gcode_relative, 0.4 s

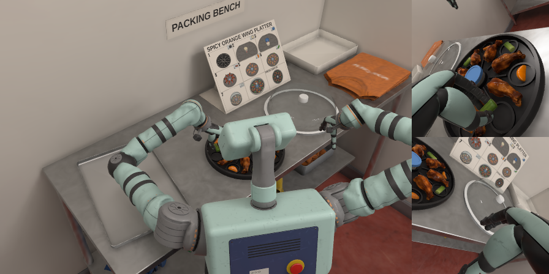R 423 -332 142, 0 0 -100, 100 0 0, 81, tips 13 -10 103, 18 89 104, 3 90 105. L 533 39 61, 0 1 -100, -16 99 1, 10, tips 13 -27 104, 18 -49 105, 4 -50 105. Base. Camera -485 246 1024, 74 -12 -66, -17 -99 -1

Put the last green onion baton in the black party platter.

T2 G91 G1 X0.1 Y-1.4 Z-31.7 A0.1 B0.1 C1.4 S0.0
